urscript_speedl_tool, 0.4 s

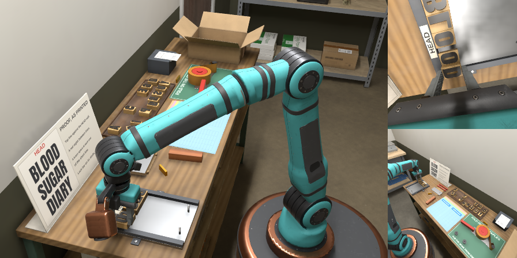R -186 890 835, 0 100 0, 96 0 -27, 44. Camera 942, 1 57 82, 100 -2 0

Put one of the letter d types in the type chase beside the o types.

speedl(in_tool([0.027, 0.000, 0.002, 0.00, 0.00, 0.00]), a=5)
rq_move(179)
